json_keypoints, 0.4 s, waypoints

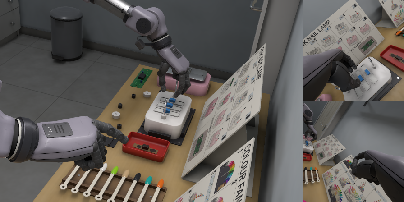R 329 -200 293, 35 33 -88, 64 60 48, 0, tips 32 78 95, 26 110 122, 5 41 64, -11 37 59, -27 36 54. L 324 389 120, -2 -3 -100, -99 17 2, 30, tips 15 -25 124, 22 -69 126, 5 -69 125, -11 -40 66, -27 -38 59. Base. Camera 539 -691 759, -21 82 -53, 95 30 10
{"right": {"points": [286.8, -239.5, 397.7, 322.8, -206.1, 287.7, 335.6, -194.2, 297.4], "thumb": [32.5, 77.8, 94.8], "index": [26.4, 110.1, 121.8], "middle": [5.0, 40.5, 63.8], "ring": [-11.2, 37.4, 58.6], "little": [-26.8, 36.0, 54.3]}, "left": {"points": [326.9, 392.8, 239.6, 299.5, 393.5, 120.2, 348.3, 385.3, 119.2], "thumb": [15.3, -24.6, 124.1], "index": [22.4, -69.1, 125.5], "middle": [5.0, -69.3, 125.4], "ring": [-11.3, -39.8, 65.6], "little": [-27.0, -37.6, 59.4]}, "base": [0.0, 0.0, 0.000]}

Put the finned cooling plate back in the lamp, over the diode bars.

{"right": {"thumb": [32.4, 78.6, 94.7], "index": [26.7, 110.2, 121.7], "middle": [5.0, 40.5, 63.7], "ring": [-11.1, 37.2, 58.4], "little": [-26.7, 36.0, 54.2]}, "left": {"points": [327.2, 392.3, 273.0, 300.0, 392.9, 153.6, 348.3, 384.6, 152.6], "thumb": [15.4, -24.6, 124.1], "index": [22.9, -69.0, 125.6], "middle": [5.0, -69.2, 125.4], "ring": [-11.5, -39.8, 65.7], "little": [-27.1, -37.6, 59.5]}, "base": [0.0, -0.2, 0.000]}
